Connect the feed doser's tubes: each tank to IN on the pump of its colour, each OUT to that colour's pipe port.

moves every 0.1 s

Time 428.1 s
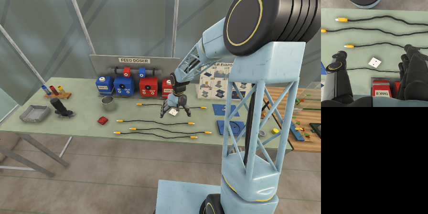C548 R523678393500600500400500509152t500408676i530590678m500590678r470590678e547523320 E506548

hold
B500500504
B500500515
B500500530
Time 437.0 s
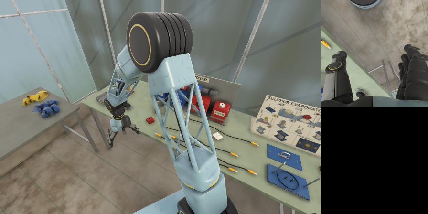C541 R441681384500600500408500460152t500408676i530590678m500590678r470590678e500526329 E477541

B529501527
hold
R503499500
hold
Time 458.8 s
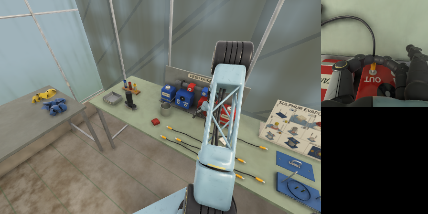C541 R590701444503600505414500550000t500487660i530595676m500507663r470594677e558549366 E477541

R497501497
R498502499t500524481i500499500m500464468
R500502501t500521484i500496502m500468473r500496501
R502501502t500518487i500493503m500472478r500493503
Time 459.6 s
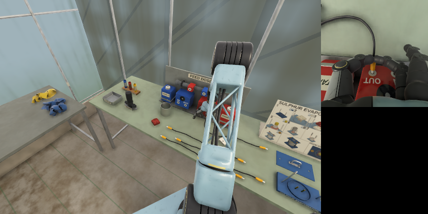C541 R590702444503600505414500550000t500487660i530590678m500507663r470590678e558549366 E477541

Rt500520485m500471476r500505498
Rt500522484i500503499m500468473
Rt500524480i500502499m500464467
R500499499t500525479m500463465
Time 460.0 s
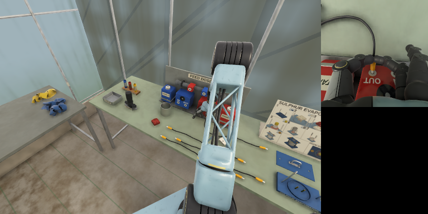C541 R590702444503600505414500550000t500487660i530594677m500507663r470594677e558549366 E477541

R498499497
R496499494t500525480
R495500493t500523482i500498501m500466470r500499501
Rt500520485i500494502m500470475r500494502
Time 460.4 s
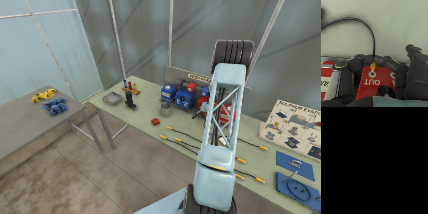C541 R588701442503600505413500550000t500487660i530593677m500507663r470594677e558548365 E477541

R499500498t500517488i500493503m500474481r500493503
Rt500514490i500496501m500479484r500496501
Ri500501500r500501500
R500499500i500504498r500504498
R500495501498500501500i500505498r500505498e497500501
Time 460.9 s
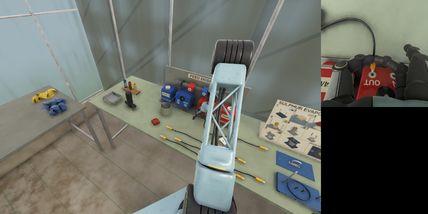C541 R588701441503600505413500550000t500487660i530589678m500507663r470589678e558548365 E477541

R500490501498501501500
R500490501498501501500i500503499
R501494501
R502500502r500501500
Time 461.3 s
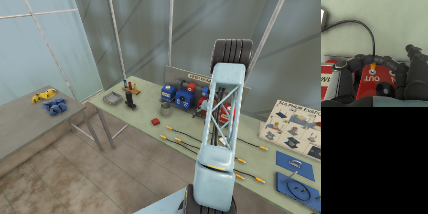C541 R588698442501600503414500551000t500487660i530594677m500507663r470593677e557547365 E477541

R502504503
R503504503
R503503504
R502501504
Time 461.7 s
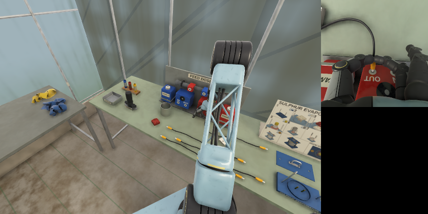C541 R589700443501600502414500551000t500487660i530594676m500507663r470594677e557549366 E477541

R502500503
hold
R501500502t500516488m500475481
Rt500518487m500472478
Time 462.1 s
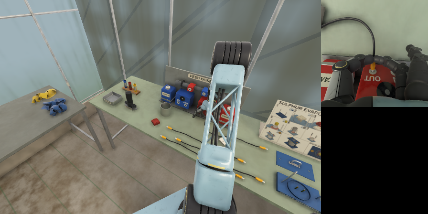C541 R590700444501600502414500551000t500487660i530594676m500507663r470594677e558549366 E477541

Rt500521485m500469475
Rt500523483m500466471
Rt500525479m500463465
R500497502502499499500
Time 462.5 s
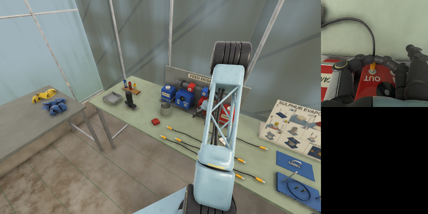C541 R590700444501600502414500551000t500487660i530594676m500507663r470594677e558549366 E477541

R500495502503497498500
R501495503
R504498505
R505499507t500525480
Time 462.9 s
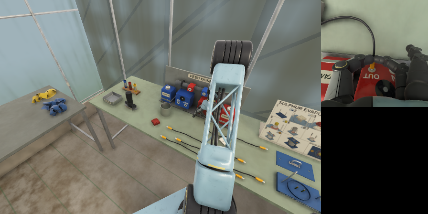C541 R590699445503600505413500549000t500487660i530594676m500507663r470594677e557548366 E477541

R506499507
R506497507
R507498508
R507498510
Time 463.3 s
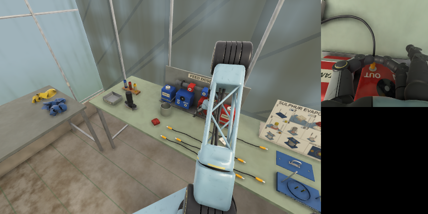C541 R591698445503600504413500549000t500487660i530594676m500507663r470594677e558549366 E477541

R508498512
R509498513
R510498511
R512497513
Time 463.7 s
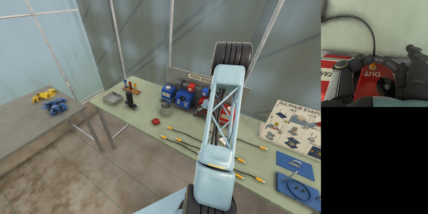C541 R592698447502600503413500549000t500488660i530594676m500507663r470594677e559550367 E477541

R500501501501500500500
R500501501
hold
hold
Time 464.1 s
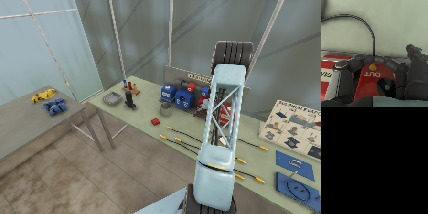C541 R591698446502600504413500549000t500488660i530594676m500507663r470594677e559549366 E477541

R501500502
hold
R500499501501500499500
R499499500
R499499499
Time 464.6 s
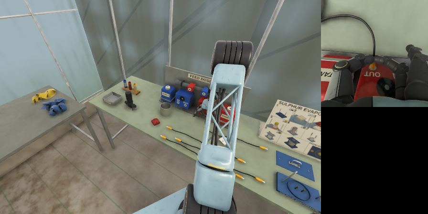C541 R591698446503600505413500549000t500488660i530594676m500507663r470594677e558549366 E477541

R499500499m500463467
Rt500522483i500496501m500467472r500497501
Rt500518486i500493503m500471477r500494502
Rt500515489i500493503m500476482
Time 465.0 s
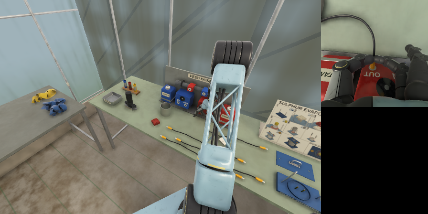C541 R591698446503600505413500549000t500487660i530592677m500507663r470593677e558548366 E477541

Rt500513490i500498501m500479484r500499500
Rt500505493i500515493m500491490r500514493
R500500500t500495497i500523488m500507496r500524488
Rt500491498i500523488m500513497r500531481
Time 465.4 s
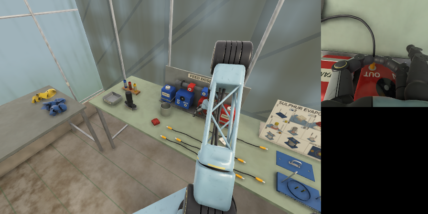C541 R591698446503600505413500549000t500487659i530595676m500507662r470596675e558549366 E477541

R500499499t500490499i500521487m500515499r500521486
R501499499t500493500i500517487m500510501r500514489
Rt500497500i500511491m500504501
hold
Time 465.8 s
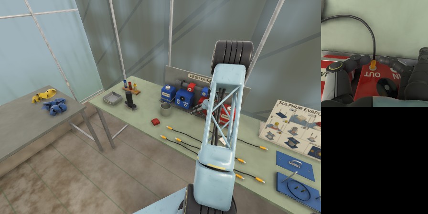C541 R591698445503600505413500549020t500478657i530622659m500521660r470624658e558548366 E477541

hold
Rm500499500
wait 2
R499496498
R497489494
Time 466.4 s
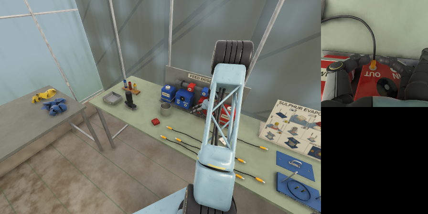C541 R591697445503600505413500549019t500478658i530625657m500520660r470625657e558548365 E477541

R492482489500499500500
R487478483500497500500
R480477478500492500500
R471480474499484501500
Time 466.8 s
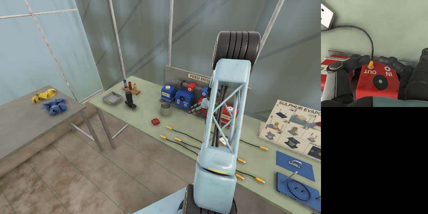C541 R585689438503600506409500542019t500478658i530625657m500520660r470625657e555540358 E477541

R461486476499476501500
R455494483498471501500
R451498490498469501500
R452500494498468501500
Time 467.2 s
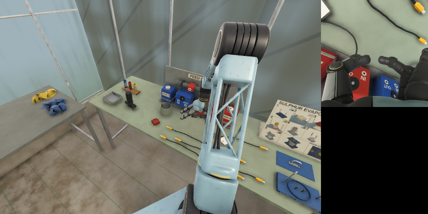C541 R566686431500600505400500502019t500478658i530625657m500520660r470625657e552533350 E477541

R453500495498467501500
R454500495498467501500
R454501495498468501500
R453501495498468500500
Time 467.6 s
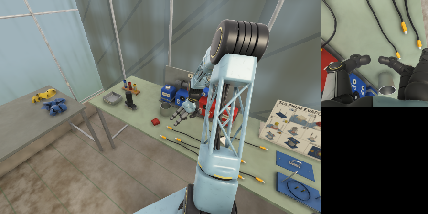C541 R547686429498600501410499456019t500478658i530625657m500520660r470625657e550532350 E477541

R451501495498468500500e488500503
R450502495499470500500
R453506495499474500500
R462513496499478500500
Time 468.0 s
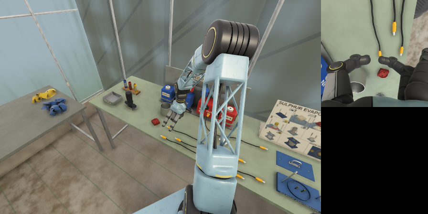C541 R528688427499600499435498424019t500478658i530625657m500520660r470625657e545533351 E477541

R472520497499484500500
R484524498
R492520499500498501500
R498511500
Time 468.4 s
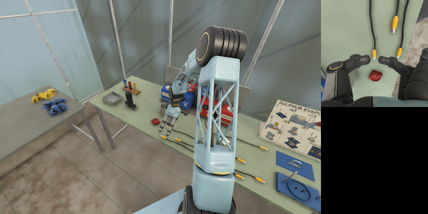C541 R521696426499600498444497417019t500478658i530625657m500520660r470625657e543537357 E477541

hold
hold
hold
R500508500500499500500
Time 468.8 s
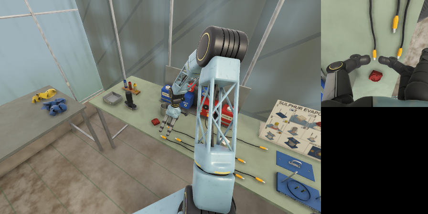C541 R522697426498600498444497417019t500478658i530625657m500520660r470625657e543538358 E477541

R501516499500498500500
R501524499500497500500
R501525499500497499500
R500525499
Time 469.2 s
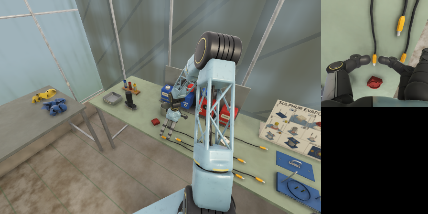C541 R522706426499600498447497415019t500478658i530625657m500520660r470625657e543542363 E477541

R500524499500499500500
R500520499
R501516500
R500510500
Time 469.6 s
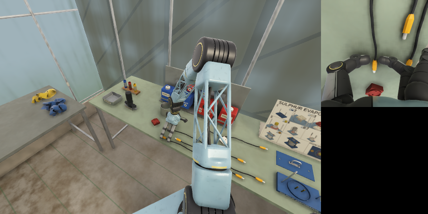C541 R522714426499600497447497415019t500478658i530625657m500520660r470625657e543547368 E477541

R500507500
R499503500
R500501500
Rt500500501
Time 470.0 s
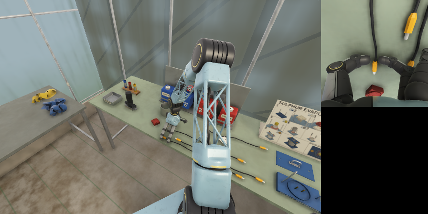C541 R522715426499600498447497415019t500478657i530625657m500520660r470625657e543548368 E477541

R500501499500499500500
hold
R500501499t500501501m500498500
Rt500504501m500495500
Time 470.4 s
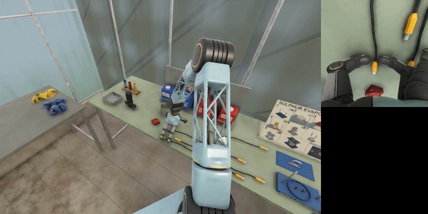C541 R522715426499600498448498415018t500478657i530625657m500520660r470625657e543548368 E477541

hold
Rt500504500m500495500
Rt500503500m500495500
R499501499t500503500m500495500
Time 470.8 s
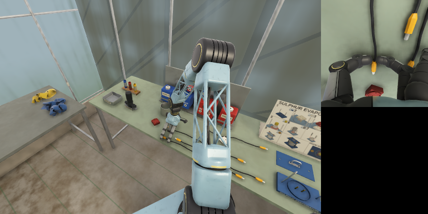C541 R522715426499600498448498415007t500483657i530625657m500513660r470625657e543548368 E477541

R500501499m500495500
Rt500503501m500495500
Rt500504501m500495500
Rt500499501m500495500
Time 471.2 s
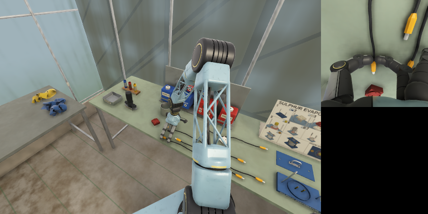C541 R522715426499600498448498415002t500485658i530625657m500510661r470625657e543548368 E477541

Rt500498500m500494499
Rm500494499
Rm500494499
Rt500505498i500499501m500493496r500499501
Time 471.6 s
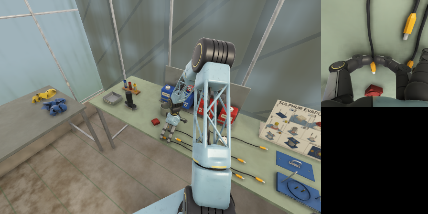C541 R522715426499600498448497415002t500482658i530625657m500507661r470625657e543548368 E477541

Rt500515493i500494505m500480486r500494505
Rt500522486i500493506m500470474r500493506
R501500500t500523485i500493506m500467472r500493506
R500496500i500492506r500492506
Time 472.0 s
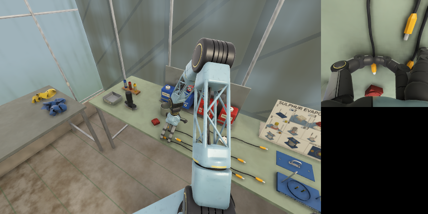C541 R522715426498600498448497415000t500487656i530618663m500505659r470620661e543548368 E477541

R500491500t500518489i500492506m500471478
R500486500t500515491i500492506m500475482r500492506
R500483500t500512493i500492505m500479486r500492505
R499481500t500510495i500492505m500483490r500492505
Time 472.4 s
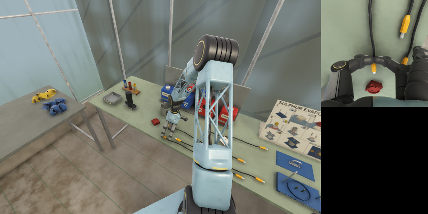C541 R522709426499600498448498415000t500487657i530608670m500505660r470609669e543545365 E477541

R499479500i500493504m500483489r500492505
R500480500i500493504r500492505e498488488
R501484500t500511494r500492505
R500491500r500493503
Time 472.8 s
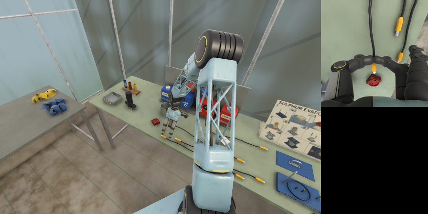C541 R522702426499600498448498415000t500487657i530600674m500506660r470600674e543541361 E477541

Ri500498501r500496502
R501500500
Rm500482488r500497501
Ri500499500r500498501
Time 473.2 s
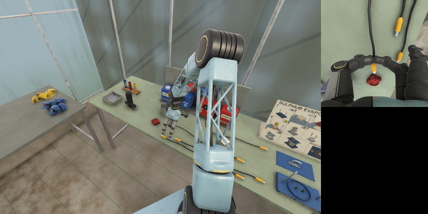C541 R522701426499600498448497415000t500487658i530599675m500506660r470596676e543540360 E477541

Rr500498501
Ri500498500r500499500
Ri500497501
Ri500497501
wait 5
R500499500
hold
hold
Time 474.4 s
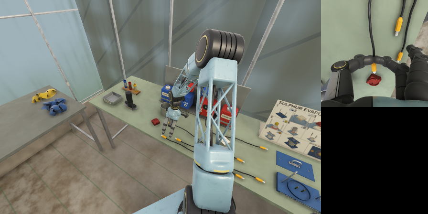C541 R522701426499600498448497415000t500487658i530595676m500506660r470594676e543540360 E477541

hold
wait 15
R501491500500501500500
R505482502500503500500
R514480505500510500500
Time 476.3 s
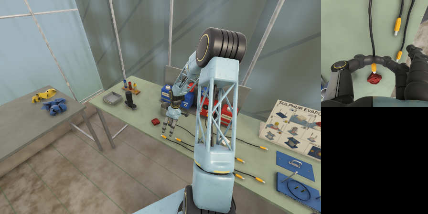C541 R522699426499600498447498415000t500487658i530595676m500506660r470594676e544538358 E477541

R523487508501519501500
R531496511501527501500t500512493m500480487
R535501512502532501500t500514491m500477483
R535503512502535500500t500517489m500474480
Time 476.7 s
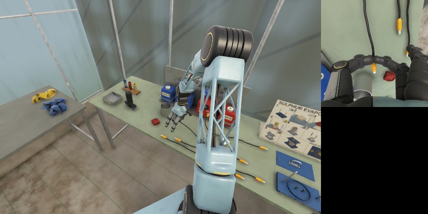C541 R534695430497600500421498439000t500487658i530595676m500505660r470594676e547537357 E477541

R533504511502536500500t500519488m500471477
R532503510502536500500t500520486m500469474
R532504510503536500500t500522484m500466470
R532504510503536499500
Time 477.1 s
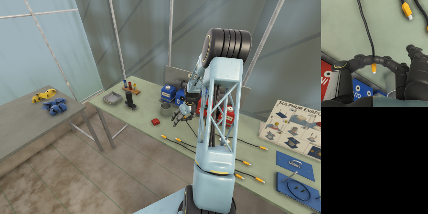C541 R548697435498600504401499486000t500488658i530595676m500506660r470594676e547539358 E477541

R532505509503536499500
R533506510502536499500e489507509
R535507512502535499500
R532506516502530498500
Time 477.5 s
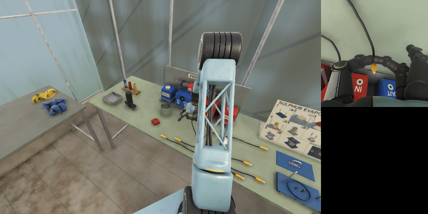C541 R561699439502600507407499537000t500488657i530595676m500506660r470594676e543542362 E477541

R530505519501524498500
R524502522501515499500
R519502520
R510500513
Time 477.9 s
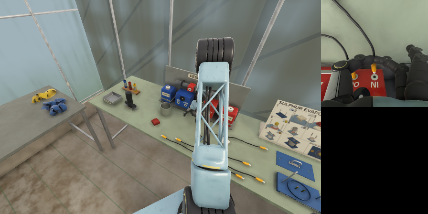C541 R572701447505600508419500558000t500488657i530595676m500506660r470594676e544547367 E477541

Rt500519487i500497501m500469475r500498501
Rt500516489i500493503m500473480r500493503
Rt500513492i500492503m500477485r500492503
Rt500511494i500496502m500482488r500496502
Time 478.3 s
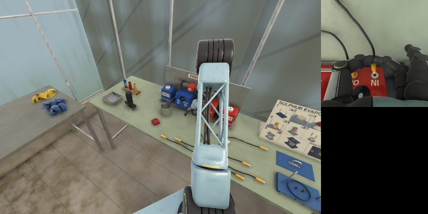C541 R573701449505600508418500558000t500487658i530590678m500506661r470589678e544548368 E477541

Ri500501500r500502499
R500500500i500504499r500505498
Ri500504498
Ri500503498r500503499
